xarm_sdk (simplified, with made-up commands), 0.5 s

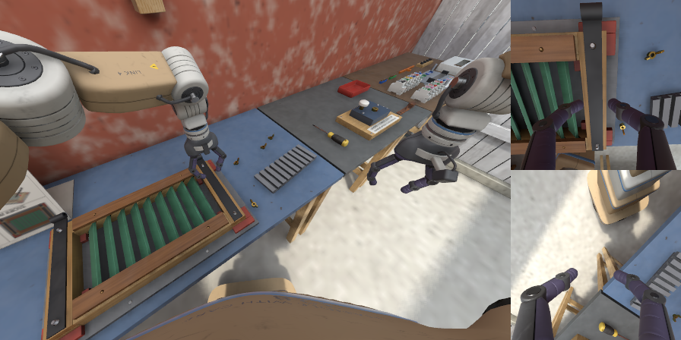R 305 -362 187, 0 0 -100, 42 91 0, 54, tips 0 -36 146, 0 35 146. L 466 100 102, -4 -2 -100, 49 -87 0, 36, tips 0 26 146, 0 -26 147. Base. Camera 96 -9 528, 65 -7 -76, -10 -99 0
right.set_servo_cartesian([304.6, -362.2, 187.2, -179.9, 0.2, 155.0])
right.set_gripper_position(365)
right.move_thumb(0.0, -35.8, 145.7)
right.move_index(0.0, 35.0, 146.3)
left.set_servo_cartesian([466.4, 100.3, 101.9, 179.8, 2.5, 29.3])
left.set_gripper_position(244)
left.move_thumb(0.0, 26.4, 145.6)
left.move_index(0.0, -26.4, 146.6)
base.move(0.0, 0.0, 0.0)

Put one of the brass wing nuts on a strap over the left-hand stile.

right.set_servo_cartesian([307.4, -363.7, 185.8, -179.9, 0.0, 155.0])
right.set_gripper_position(369)
right.move_thumb(0.0, -36.0, 145.8)
right.move_index(0.0, 35.3, 146.3)
left.set_servo_cartesian([468.6, 98.9, 100.6, 179.9, 2.5, 29.3])
left.set_gripper_position(242)
left.move_thumb(0.0, 26.3, 146.5)
left.move_index(0.0, -26.1, 146.5)
base.move(60.5, -34.8, -0.5)
